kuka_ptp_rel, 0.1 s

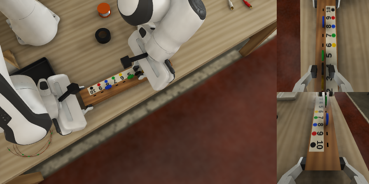R joints 1 28 -23 145 81 67 8, 425 -381 25, 19 80 -57, 97 -23 0, 60. L joints 26 45 27 106 42 18 82, 481 -182 66, -12 -57 -81, -98 22 0, 24. Camera 691 -333 687, -24 16 -96, 63 77 -3

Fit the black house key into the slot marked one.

R: GRIP(50.0)
L: PTP_REL {A1 -0.02, A2 0.30, A3 0.02, A4 -0.12, A5 0.06, A6 -0.13, A7 -0.21}
